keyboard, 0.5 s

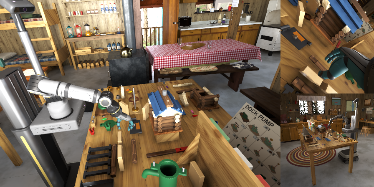R -125 585 655, -21 98 -2, 97 21 12, 38, tips 12 14 104, 17 65 105, 3 64 105. Base. Camera 1545, -3 49 87, 100 6 0

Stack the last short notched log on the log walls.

> d39 f49 s21
